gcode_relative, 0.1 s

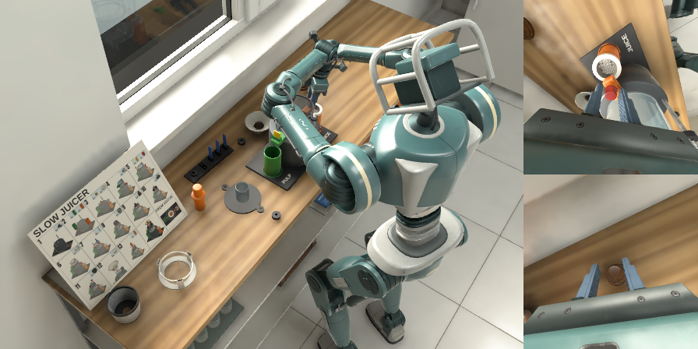R 739 -166 878, 64 6 -76, 11 -99 1, 40. L 508 -31 955, 7 13 -99, -91 42 -1, 28. Base. Camera -565 865 2271, 53 -34 -78, -55 -84 0

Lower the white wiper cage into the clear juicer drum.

T2 G91 G1 X0.0 Y0.0 Z5.9 A0.0 B0.0 C0.0 S33.7
